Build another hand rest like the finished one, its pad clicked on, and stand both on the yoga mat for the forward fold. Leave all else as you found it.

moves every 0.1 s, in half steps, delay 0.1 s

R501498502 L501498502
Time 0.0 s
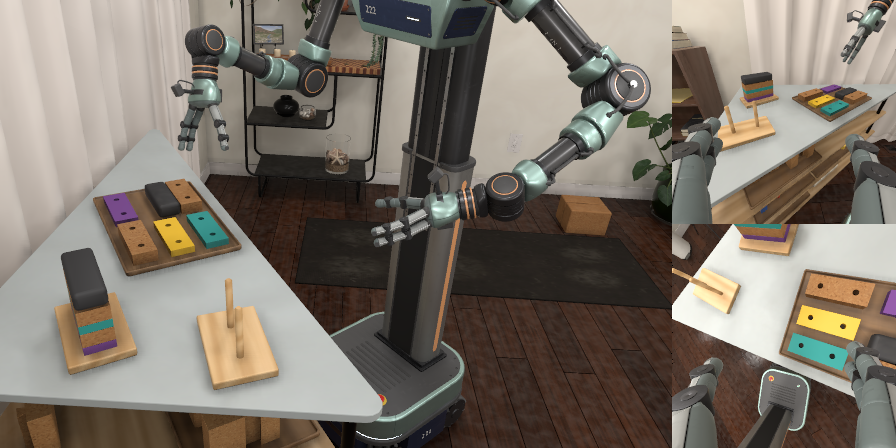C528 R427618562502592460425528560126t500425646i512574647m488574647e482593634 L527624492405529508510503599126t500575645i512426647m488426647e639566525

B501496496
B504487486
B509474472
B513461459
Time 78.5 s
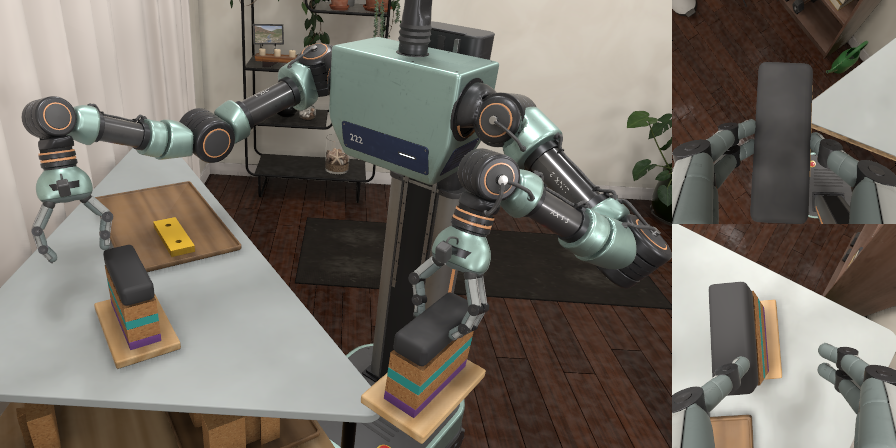C528 R388635471517594471413500451072t500455645i512544646m488544646e434603540 L545631425478594473425501566051t500533644i512465646m488465647e627613454

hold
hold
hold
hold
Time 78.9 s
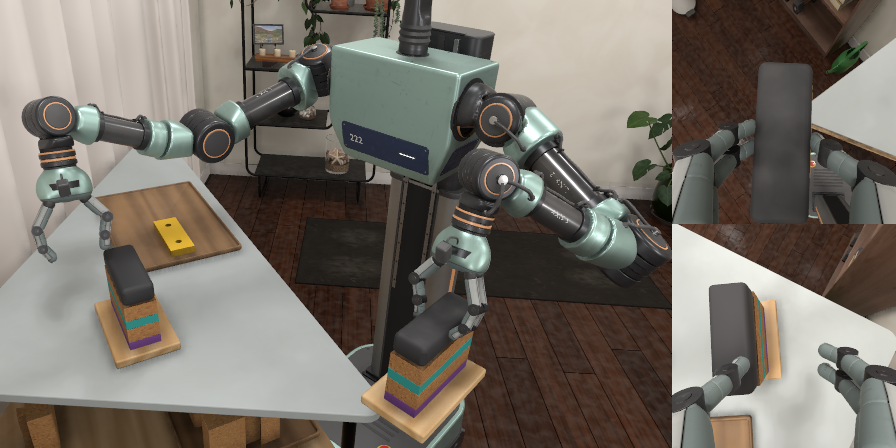C528 R387635471517594471413500451072t500455645i512544646m488544646e434603540 L545631425477594473425501566051t500533644i512465646m488465647e628613453

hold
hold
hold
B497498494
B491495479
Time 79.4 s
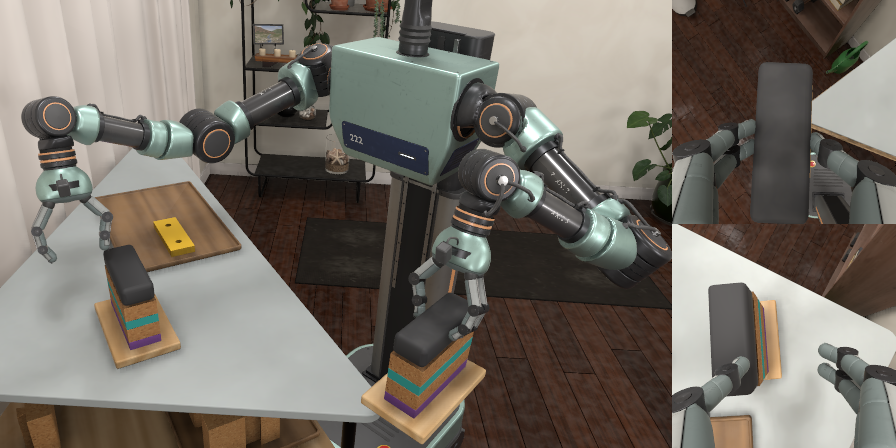C528 R387635471517594471413500451072t500455645i512544646m488544646e434603540 L545631425477594473425501566051t500533644i512465646m488465647e628613453

B483490462
B479488454
B481489459
B489493475
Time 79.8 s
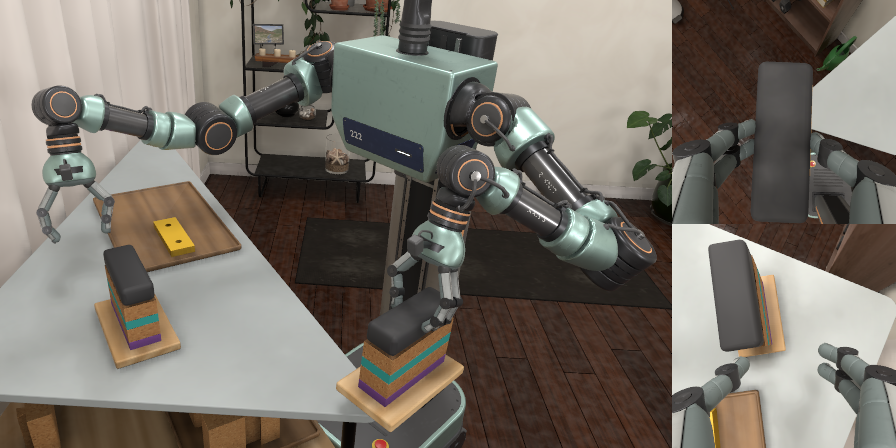C528 R381635492514594469409500459072t500455645i512544646m488544646e434604557 L534631432475594475431501572051t500533644i512465646m488465647e619613453

hold
hold
hold
hold
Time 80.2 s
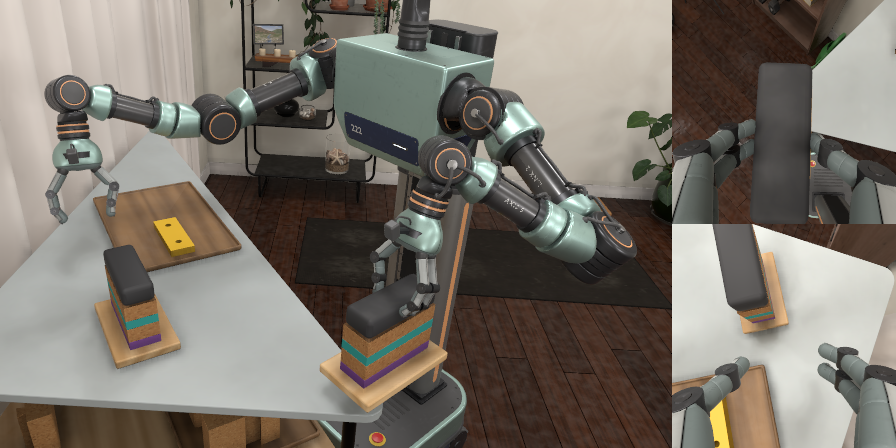C528 R379635503513594468407500463072t500455645i512544646m488544646e434603565 L529631437474594476434501575051t500533644i512465646m488465647e614613454

hold
hold
hold
hold
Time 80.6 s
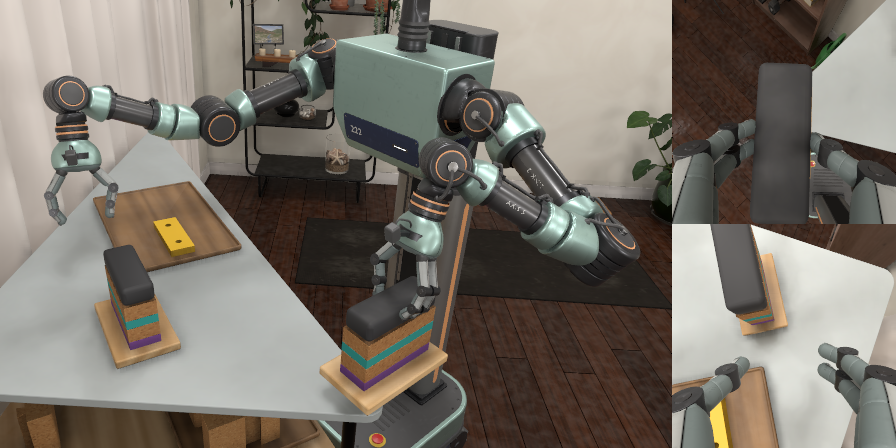C528 R379635503513594468407500463072t500455645i512544646m488544646e434603565 L528631437474594476434501575051t500533644i512465646m488465647e614613453

hold
hold
hold
R518498488500498500500
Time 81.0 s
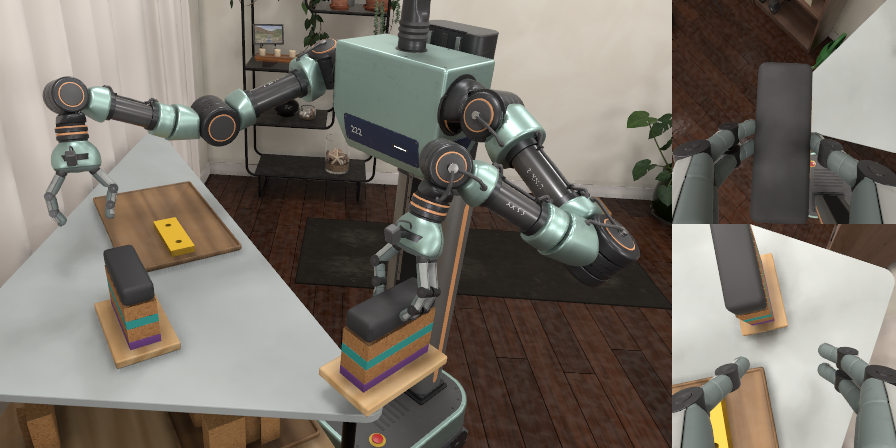C528 R379635502513594469407500463072t500455645i512544646m488544646e434603565 L528631436474594476434501575051t500533644i512465646m488465647e614613454

R537498469500494500500
R558496445500490500500
R572496430500488500500
R579494422498486499500
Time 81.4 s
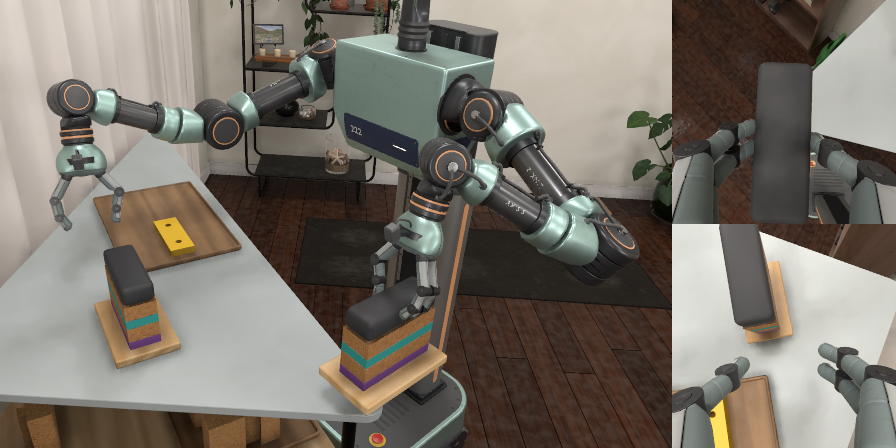C528 R385635496514594469408500460072t500455645i512544646m488544646e437604561 L528631437474594476434501575051t500533644i512465646m488465647e614613454

R578496424498486501500
R572496430499488502500
R566498439500490500500
R546506459498492499500
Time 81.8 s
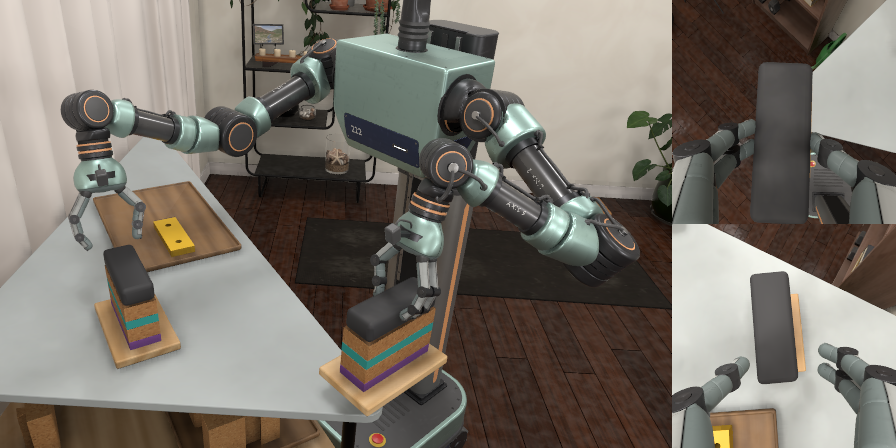C528 R401635480516594470413500451072t500455645i512544646m488544646e445604551 L529631436474594476434501575051t500533644i512465646m488465647e614613454

R527516478
R510516494500498500500
hold
hold
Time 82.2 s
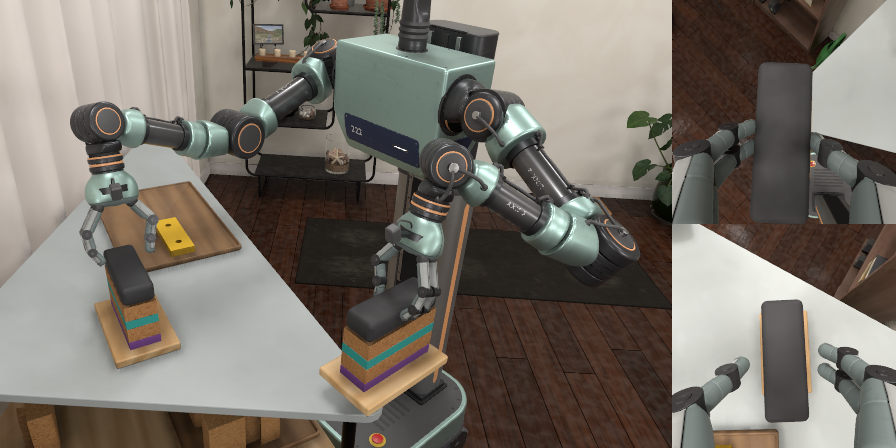C528 R408637473518594471415500448072t500455645i512544646m488544646e449604547 L529631436474594476434501575051t500533644i512465646m488465647e614613454

hold
hold
R501512504
R500526506
R500538506
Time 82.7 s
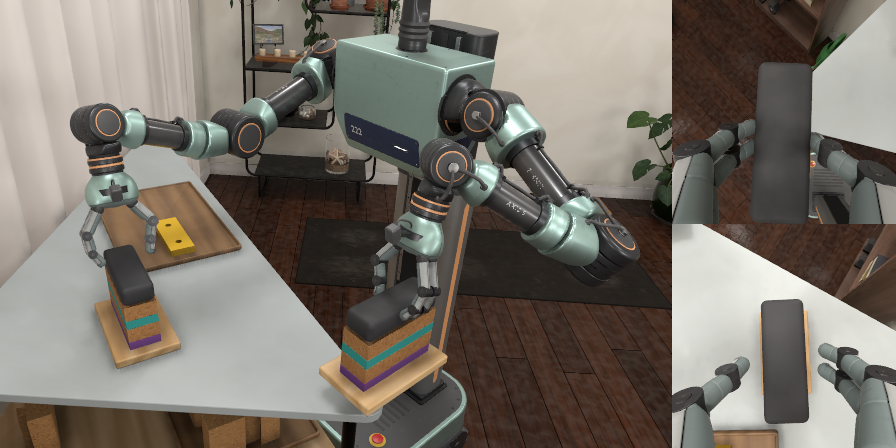C528 R408638473517594471415500448072t500455645i512544646m488544646e449604547 L529631436474594476434501575051t500533644i512465646m488465647e614613454

R499538504
R499536504
R501528504
hold
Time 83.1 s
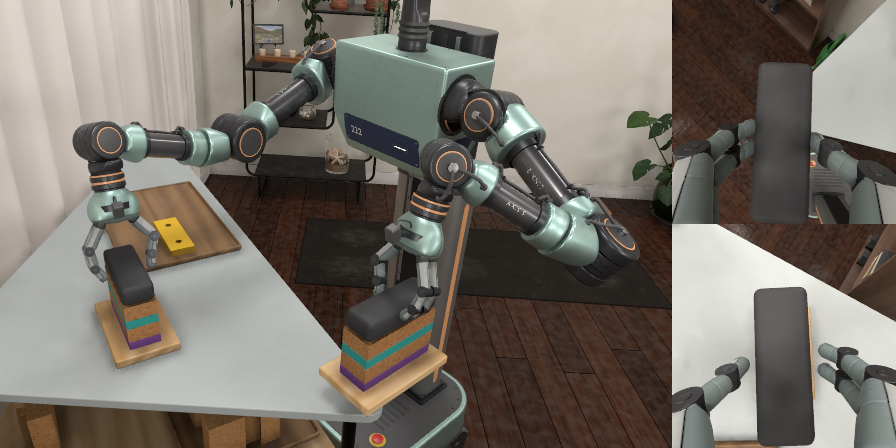C528 R407646473518594471415500448072t500455645i512544646m488544646e450607548 L529631436474594476434501575051t500533644i512465646m488465647e614613454

R501502504
hold
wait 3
R501496504
R501494504
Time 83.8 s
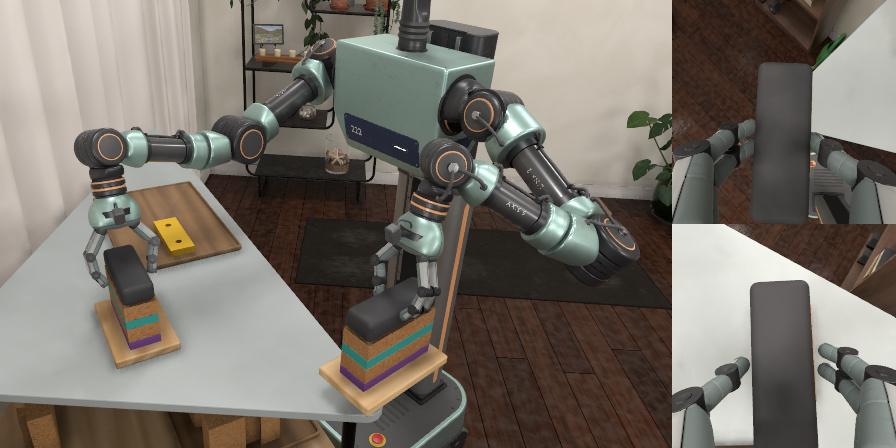C528 R407648473518594471415500448072t500455645i512544646m488544646e450608548 L529631436474594476434501575051t500533644i512465646m488465647e614613454

hold
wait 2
Rt500505500i500495500m500495500
hold
Rt500505500i500495500m500495500
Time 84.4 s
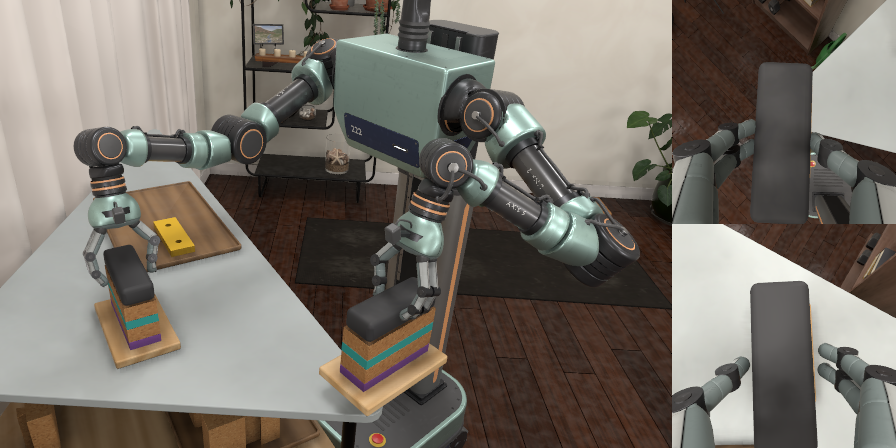C528 R407648473518594471415500448071t500456645i512543646m488543646e450608548 L529631436474594476434501575051t500533644i512465646m488465647e614613454

Rt500505500i500495500m500495500
Rt500505500i500495500m500495500
Rt500505500i500495500m500495500
Rt500499500i500495500m500495500
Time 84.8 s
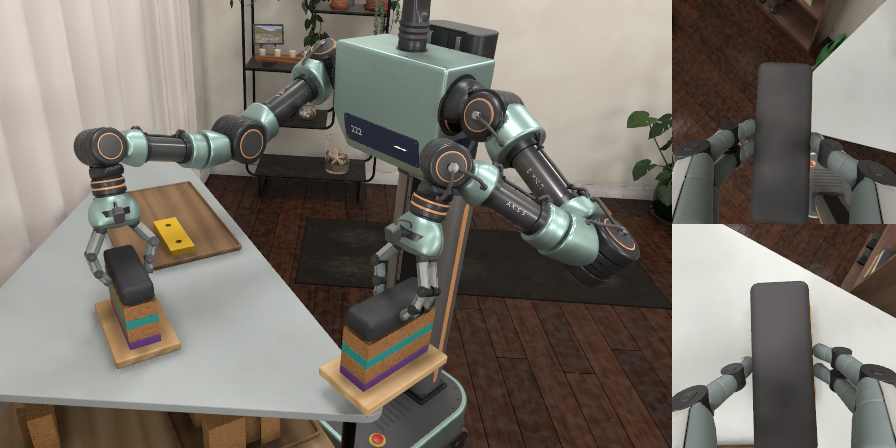C528 R407648473518594471415500448058t500462645i512537647m488537647e450608548 L529631436474594476434501575051t500533644i512465646m488465647e614613454

R501498504t500499500i500495500m500495500
Rt500509499i500495499m500495499
Rt500526494i500484497m500484497
Rt500539486i500473492m500473492
Rt500541483i500469490m500469490
R501484504t500541482i500467489m500467489
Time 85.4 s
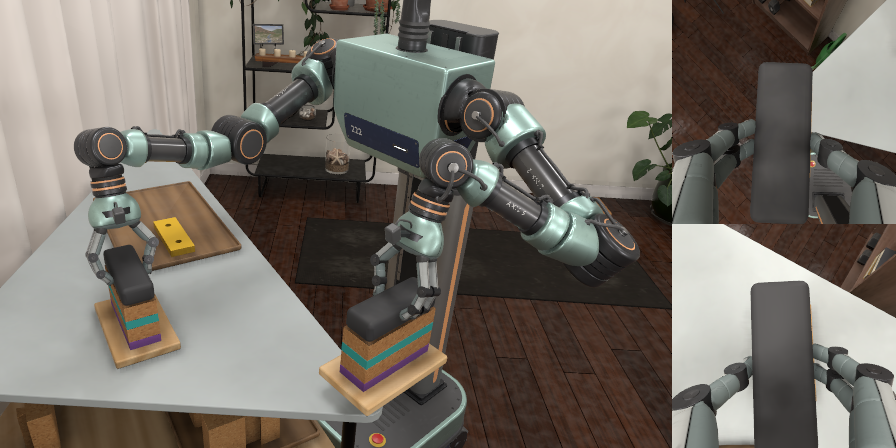C528 R407648473518594471415500448052t500465645i512534646m488534646e450608548 L529631436474594476434501575051t500533644i512465646m488465647e614613454

R501460504t500540483
R501432511498502499500
R503414521498508499500
R502424538498514499500
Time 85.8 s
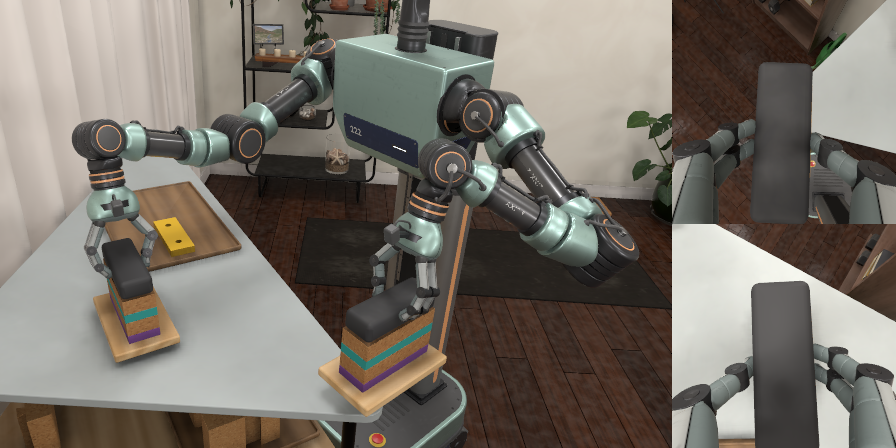C528 R407642473518594471414500448051t500465645i512534646m488534646e450607548 L528631436474594476434501575051t500533644i512465646m488465647e614613454

R497450551498520499500
R482476568494526498500
R462492581490532497500
R449494592486536496500
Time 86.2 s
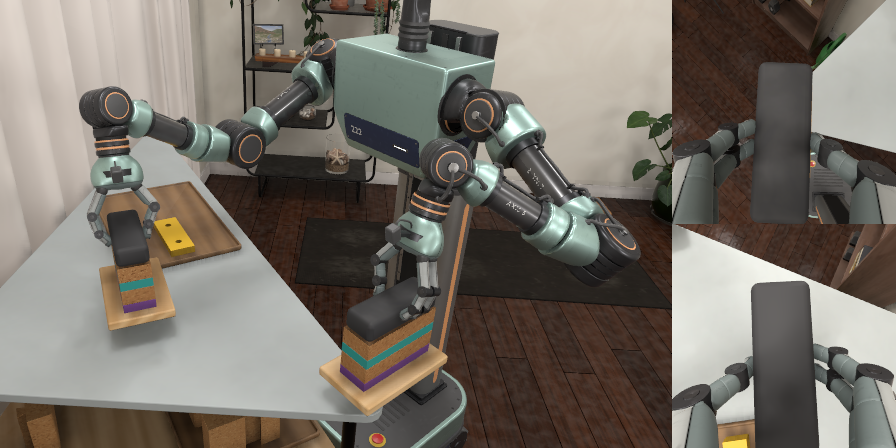C528 R406632482514593467408499460051t500465645i512534646m488534646e449613552 L529631436474594476434501575051t500533644i512465646m488465647e614613454

R452492595485536496500
R462492595485536494500
R471492594485538494500
R479492596486538492500
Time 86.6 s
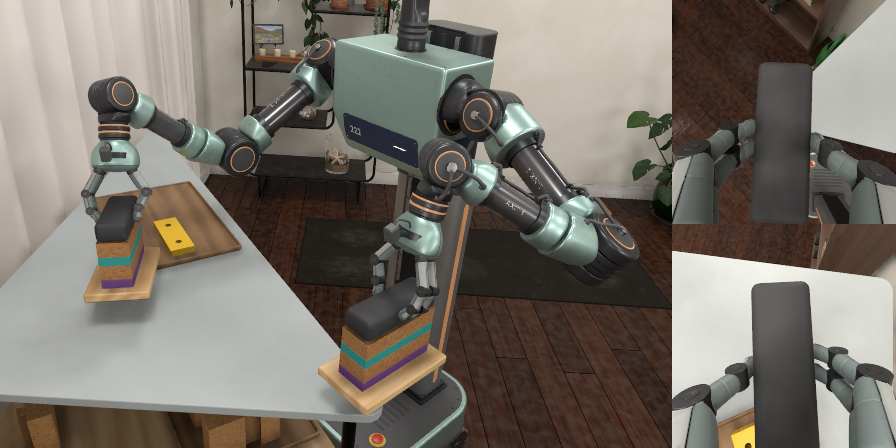C528 R396632500506589455401500486051t500466645i512534646m488534646e443624569 L528631437474594476434501575051t500533644i512465646m488465647e614613454

R487492596490538491500
R496492598494538492500
R509492600498538491500
R520492596502538492500
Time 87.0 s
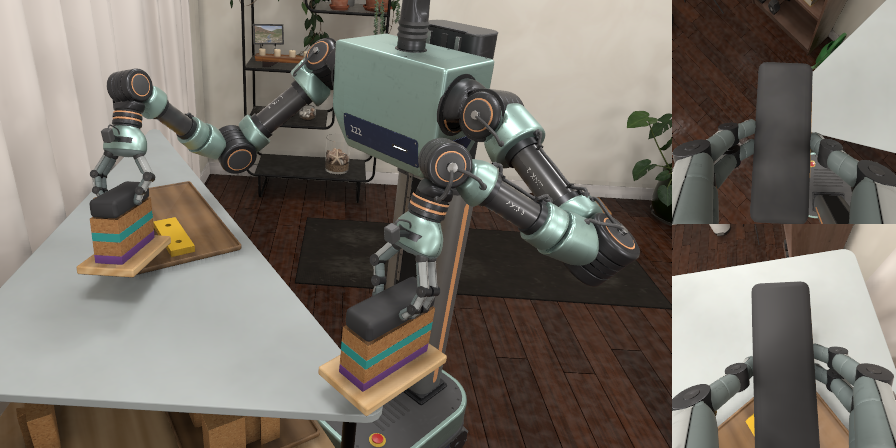C528 R392632520497586448401505514051t500466645i512534646m488534646e440631592 L528631437474594476434501575051t500533644i512465646m488465647e614613454

R529490593508538494500
R538490589512538495500
R548488585514538495500
R552490582516538496500
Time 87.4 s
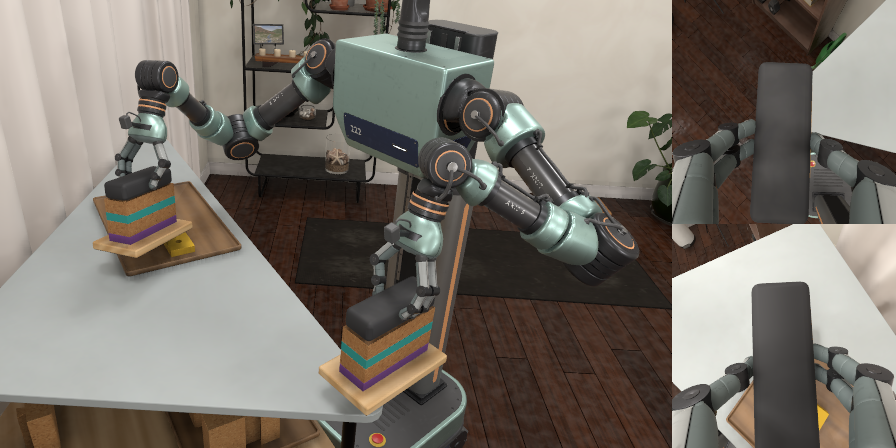C528 R397631539487588455409508540051t500466645i512534646m488534646e440631615 L528631437474594476434501575051t500533644i512465646m488465647e614613454

R557492581516536496500
R558494576515534498500
R562494570513534499500
R551494557510528501500
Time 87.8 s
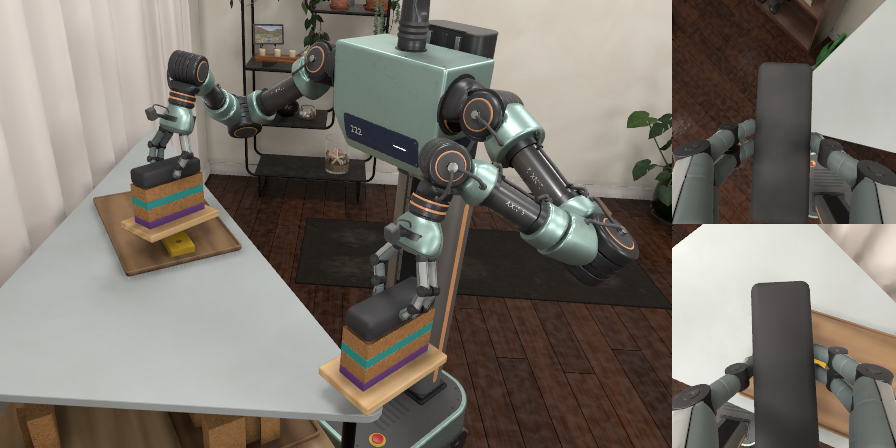C528 R408630555479593469423503563051t500466645i512534646m488534646e440622635 L528631437474594476434501575051t500533644i512465646m488465647e614613454

R531494539506518500500
R513496522502510499500
hold
hold
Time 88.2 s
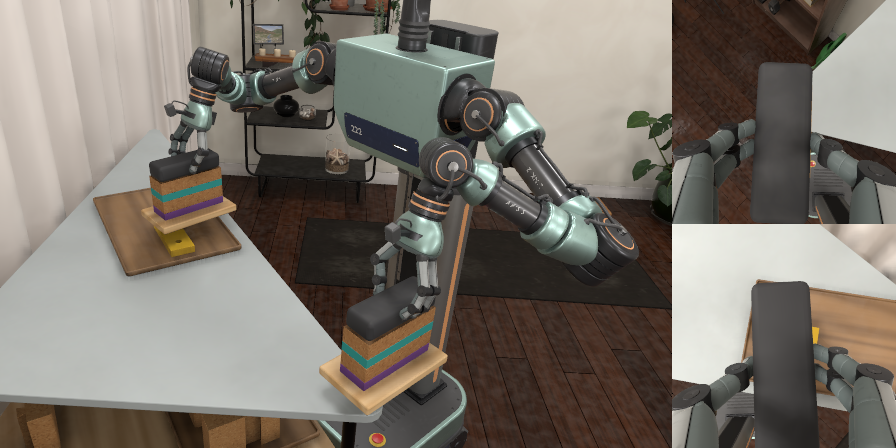C528 R415631564475594477433500574051t500466645i512534646m488534646e440610648 L529631437474594476434501575051t500533644i512465646m488465647e614613454

hold
hold
hold
hold
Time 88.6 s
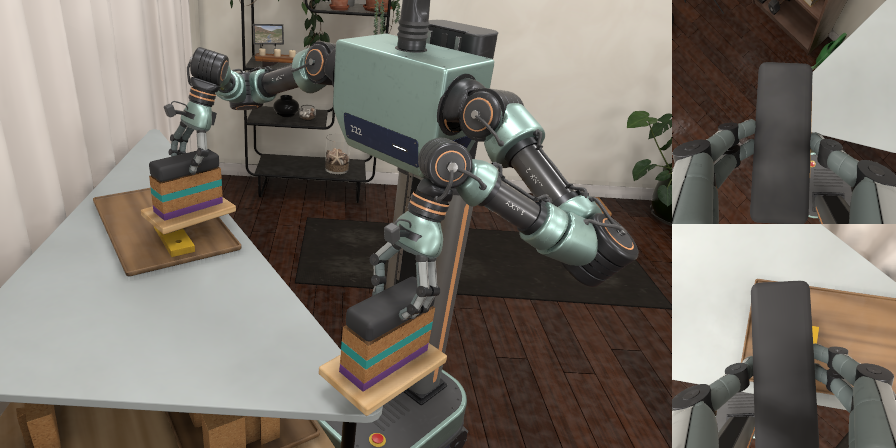C528 R415631564475594478433500574051t500466645i512534646m488534646e440610648 L528631437474594476434501575051t500533644i512465646m488465647e614613454

R503494503
R505494503 Lt500462485m500534489
hold
hold
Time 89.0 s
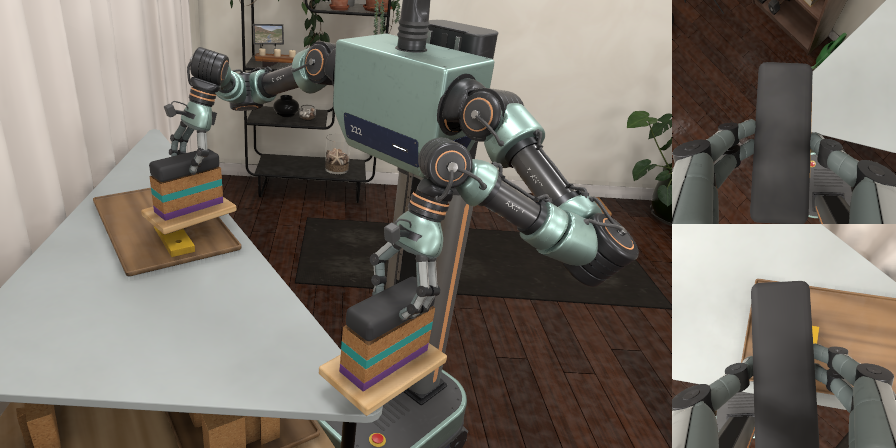C528 R415631564475594478433500574051t500466645i512534646m488534646e440610648 L528631437474594476434501575051t500533644i512465646m488465647e614613454

hold
B500499498
B499497493
B498494485
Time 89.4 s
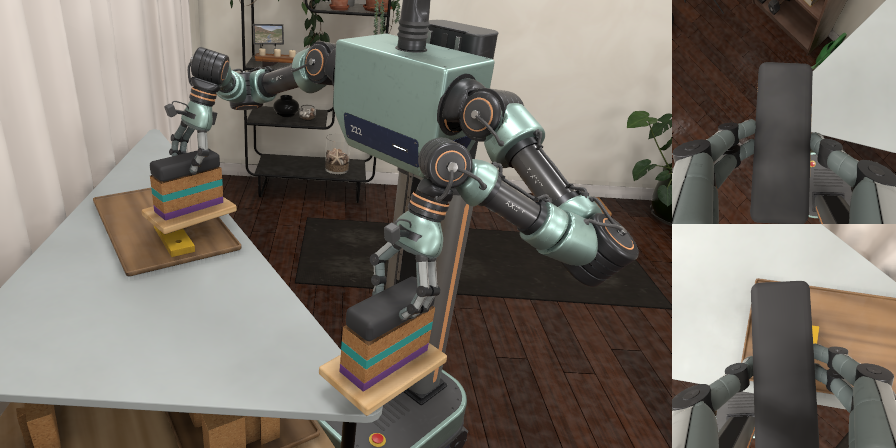C528 R416631564475594478433500574051t500466645i512534646m488534646e440610648 L528631437474594476434501575051t500533644i512465646m488465647e614613454

B497491477
B497487469
B496484461
B495482454
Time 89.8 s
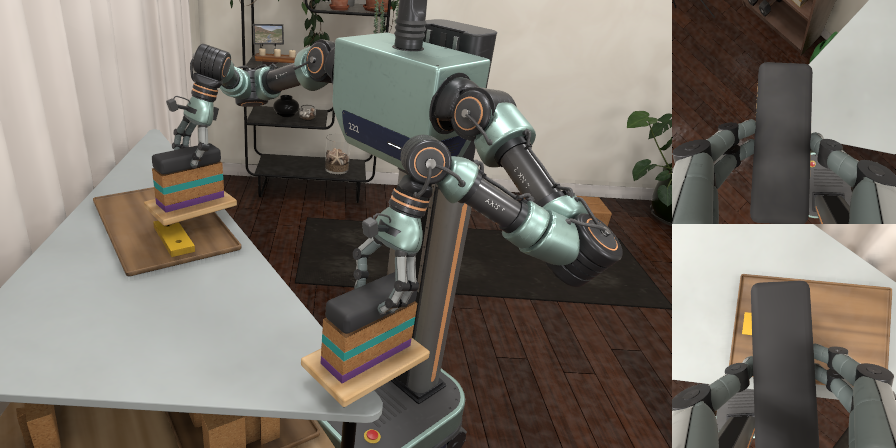C528 R414631575473594479438500578051t500466645i512534646m488534646e443610659 L518631441473594478439501579051t500533644i512465646m488465647e605613453

B494479447
B493476441
B492474436
B491472429
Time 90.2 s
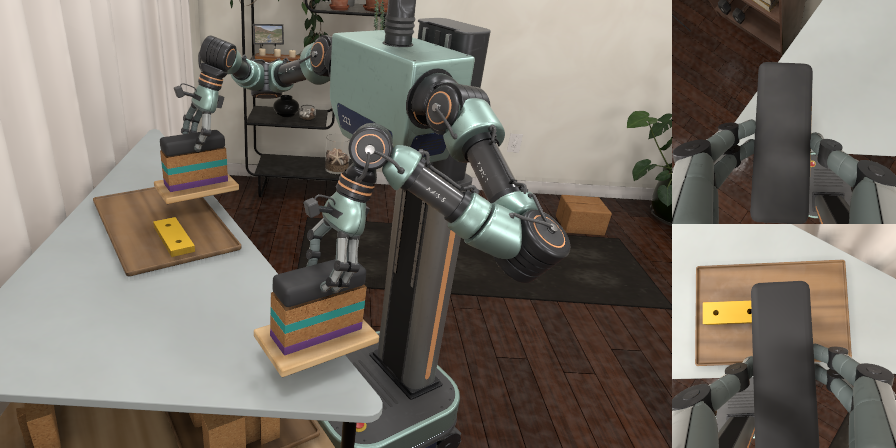C528 R412631604471594483450500587051t500466645i512534646m488534646e453610682 L496631456470594482451501587051t500533644i512465646m488465647e583613455

B490470424
B490469422
B489467417
B490467416
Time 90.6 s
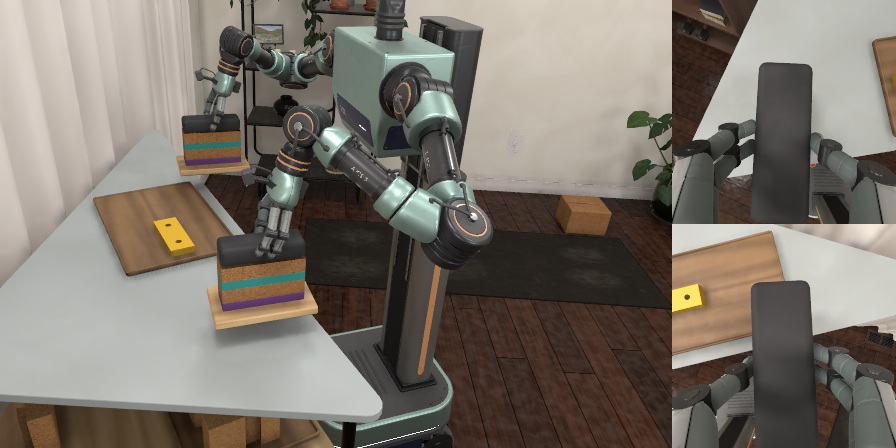C528 R417631645468594490470500595051t500466645i512534646m488534646e474609713 L467631483467594489472501596051t500533644i512465646m488465647e552613463

B489466413
B489466414
B488466414
B489467415
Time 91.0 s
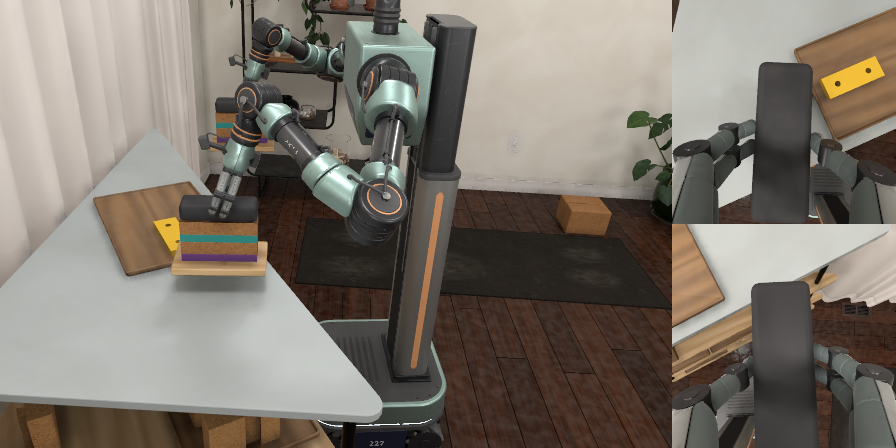C528 R434631690466594498495500600051t500466645i512534646m488534646e506609741 L442631521465594498496501600051t500533644i512465646m488465647e519613480

B489468417
B489467416
B490468420
B491469422
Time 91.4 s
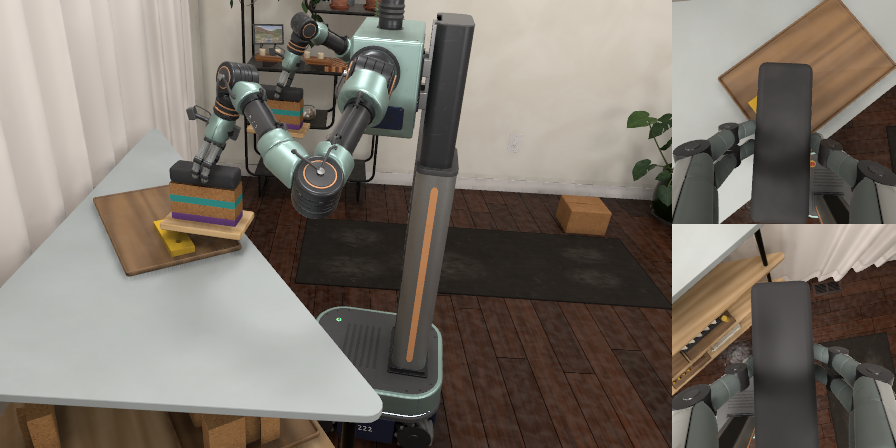C528 R461631728467594506519500598051t500466645i512534646m488534646e543609760 L428631562465594506520501598051t500533644i512465646m488465647e493613504

B491472430
B491473433
B493477440
B494479445
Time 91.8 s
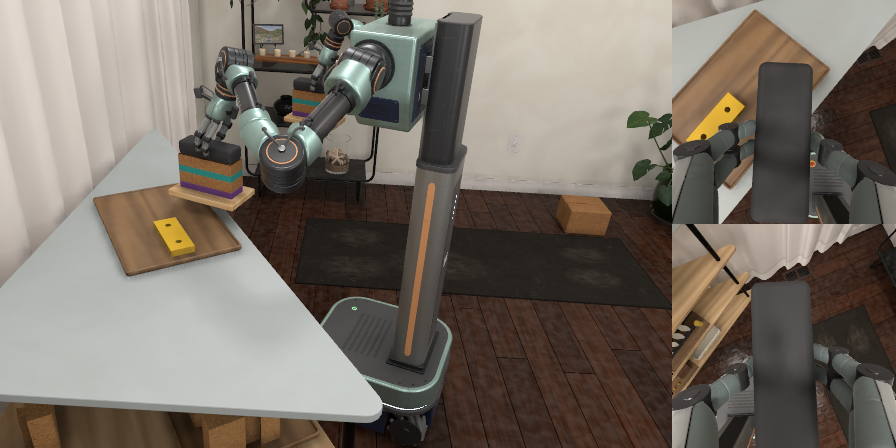C528 R491631756469594513539500592051t500466645i512534646m488534646e578609770 L424631601468594513541501591051t500533644i512465646m488465647e475613530

B495481452
B495484460
B496487467
B497490476
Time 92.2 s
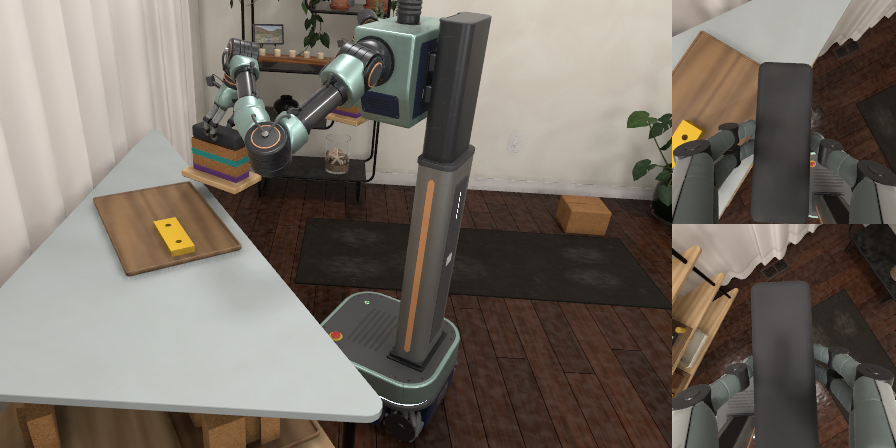C528 R515631771471594517552500585051t500466645i512534646m488534646e603610772 L425631626470594518553501585051t500533644i512465646m488465647e466613549

B499493483
B499497491
B501499495
B504497491
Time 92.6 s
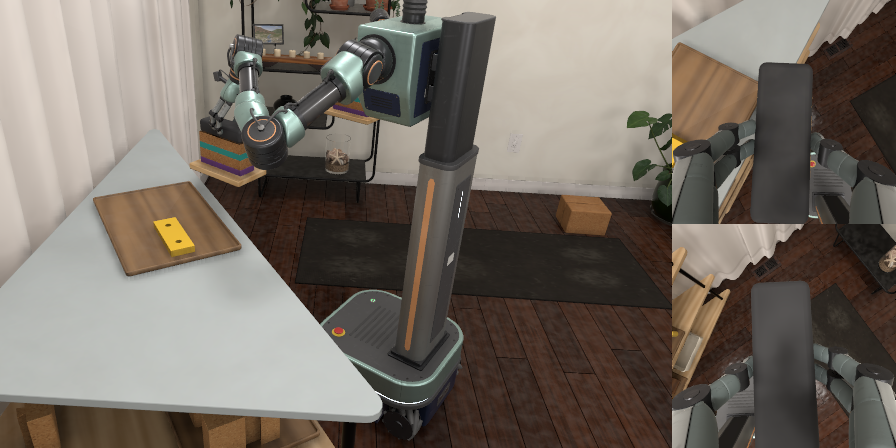C528 R525631775472594519557500582051t500466645i512534646m488534646e612610771 L427631636471594519558501582051t500533644i512465646m488465647e463613556

B508494482
B512491471
B516488462
B520485453
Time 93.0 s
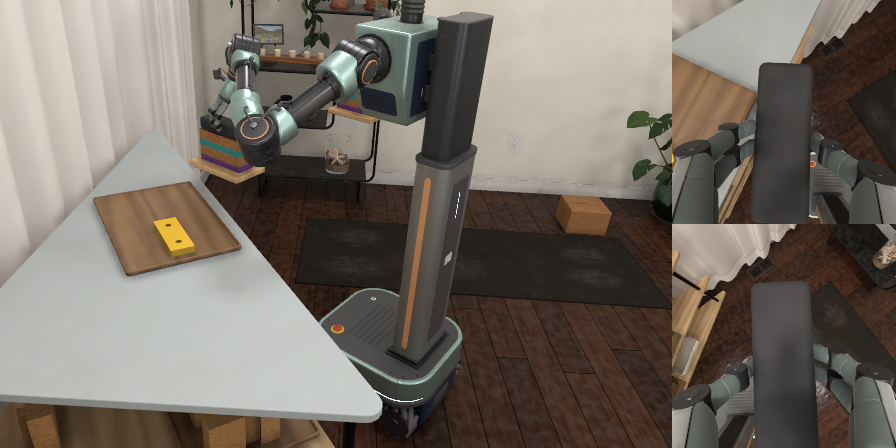C528 R529630779473594521560500580051t500466645i512534646m488534646e617610772 L425631645472594521562501579051t500533644i512465646m488465647e458613564

R504496501 B523482445
B526480438
B528478432
B530476427
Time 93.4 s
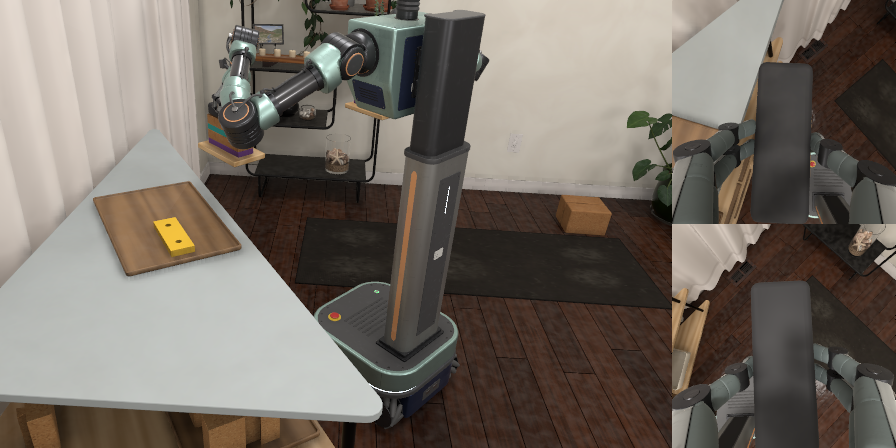C528 R547631795477594524572500569051t500466645i512534646m488534646e632610774 L424631678475594525573501568051t500533644i512465646m488465647e444613593

B531474422
B532473419
B534472415
B534472416
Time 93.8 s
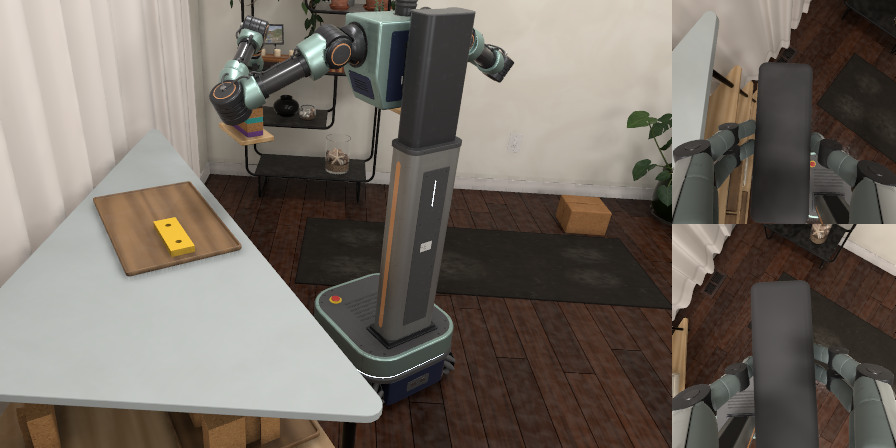C528 R577631811483594529586500551051t500466645i512534646m488534646e656610771 L431631725482594530587501550051t500533644i512465646m488465647e431613637

B534472416
B533473417
B533473417
B532474421
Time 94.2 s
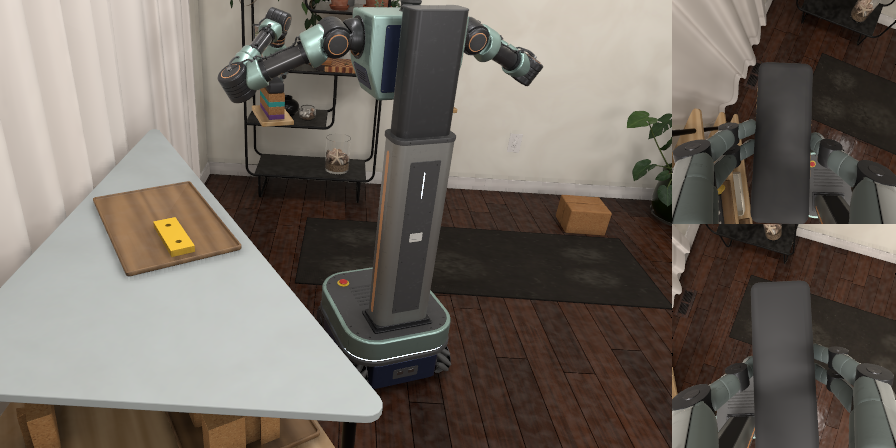C528 R612631821490594532596500529051t500466645i512534646m488534646e679610763 L450631772489594533596501528051t500533644i512465646m488465647e429613687

B530476427
B527478432
B524481439
B523482445
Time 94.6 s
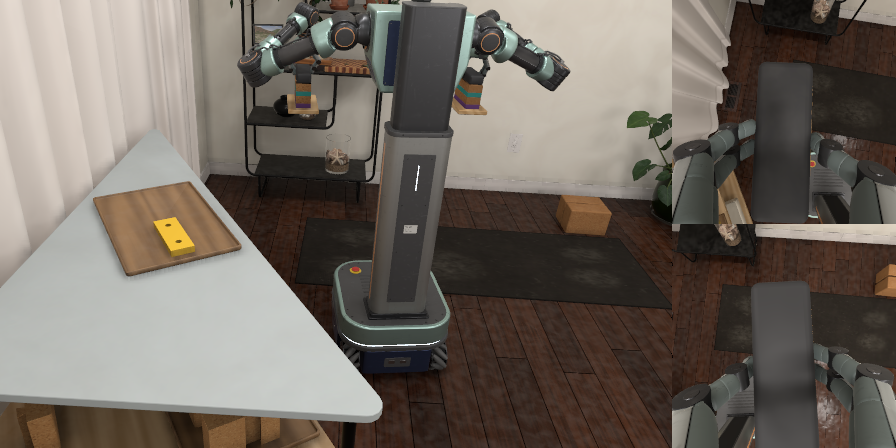C528 R646631823497594533600500508051t500466645i512534646m488534646e698609751 L476631810497594535600501507051t500533644i512465646m488465647e437613731

B519485454
B515488463
B511492472
B508495482
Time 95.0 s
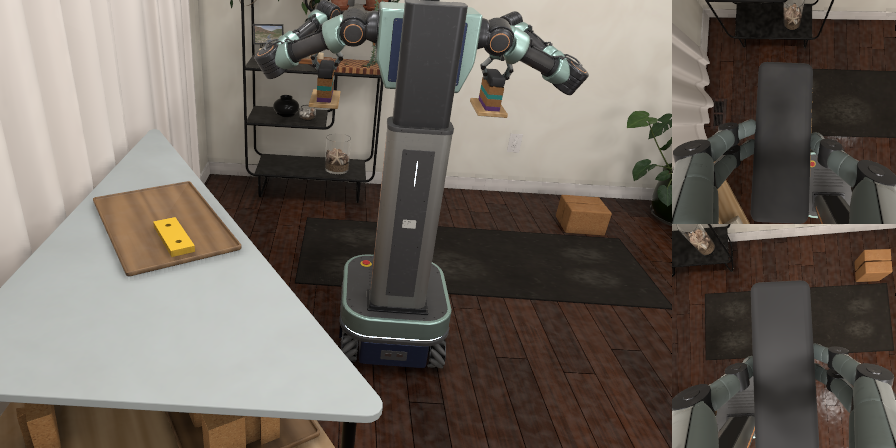C528 R667631819502594533600500494051t500466645i512534646m488534646e709609741 L497631830501594535600501492051t500533644i512465646m488465647e448613758

B504498492
hold
hold
hold
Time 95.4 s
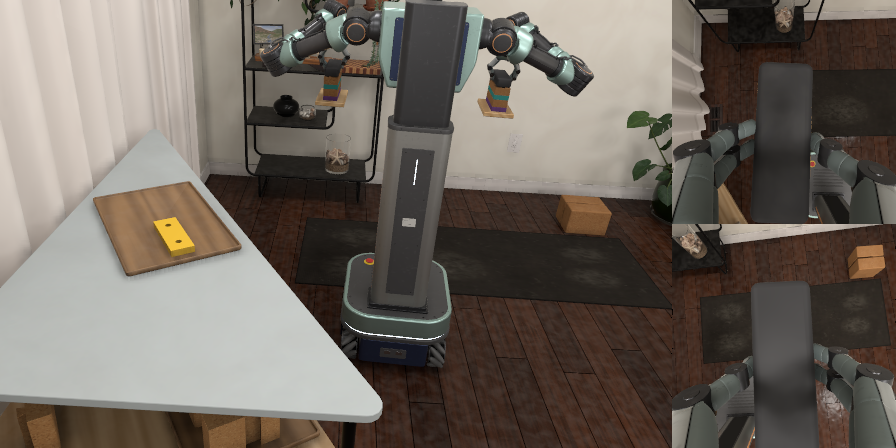C528 R672631818503594533600500491051t500466645i512534646m488534646e711609739 L503631835503594535599501489051t500533644i512465646m488465647e451613764

hold
hold
hold
R500498494 L499500496
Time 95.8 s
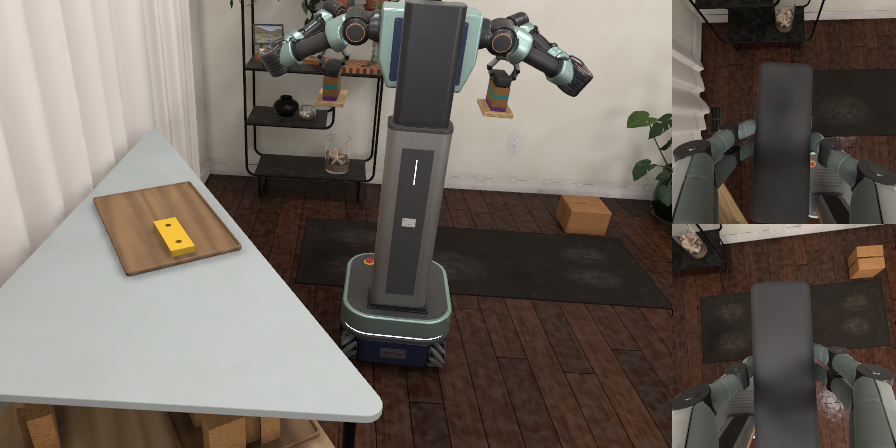C528 R671631818503594533600500491051t500466645i512534646m488534646e711610739 L502631835503594535599501489051t500533644i512465646m488465647e451613764

R500506494e499512502 L497506495e501512502
R500514494e499526504 L498514493e501522504
R501520496e498534506 L499520496e501530504
R501526496e499534504 L499526496e503534503
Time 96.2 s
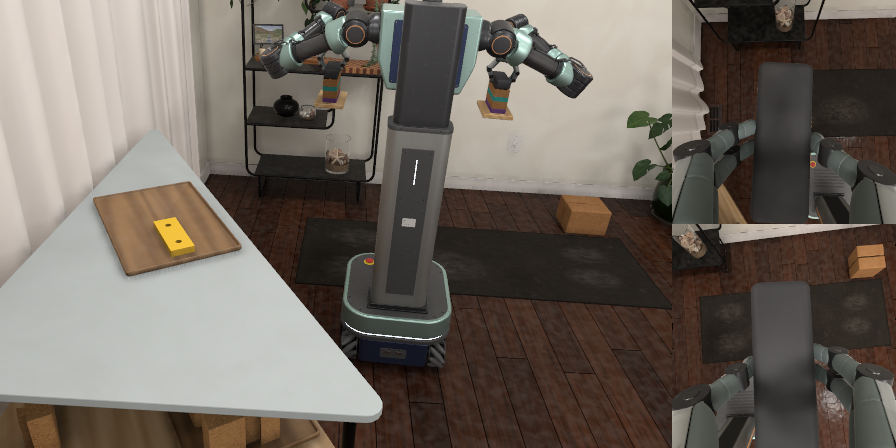C528 R671633817503594533600500491051t500466645i512534646m488534646e711612739 L502634834503594535599501489051t500533644i512465646m488465647e451615764

R501534496e499542502 L499532496e501540502
R499540496e499548502 L499540496e501548502
R501544496e498548499 L499546496e502550499
R501548496e499546498 L499550496e501548496
